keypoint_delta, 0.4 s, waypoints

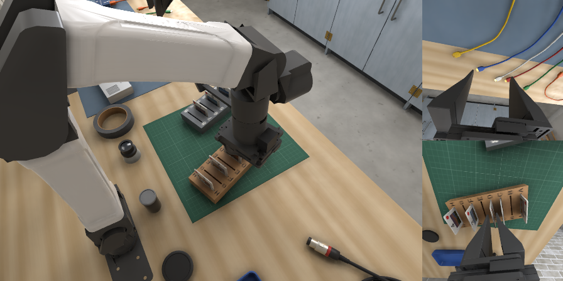R 3 455 309, 1 100 0, 69 0 72, 15. L -219 414 827, -1 100 1, -48 -2 88, 75. Camera 1340, -7 81 58, 100 9 0

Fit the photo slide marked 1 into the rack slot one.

R500500500511501511490501490 L500500500
